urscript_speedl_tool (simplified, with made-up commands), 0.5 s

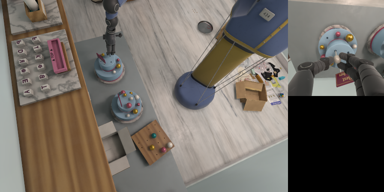R -194 1005 713, -19 97 -15, 33 -8 -94, 11, tips 0 -17 175, 15 18 177, -15 15 176. Base. Camera 1262, 7 94 33, 100 -7 0

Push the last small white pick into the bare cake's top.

speedl(in_tool([0.013, -0.008, 0.046, 0.00, 0.00, 0.00]), a=5)
rq_move(255)
set_thumb([0.000, 0.000, 0.000])
set_index([0.000, 0.000, 0.000])
set_middle([0.000, 0.000, 0.000])
set_base([0.000, 0.000, 0.000])
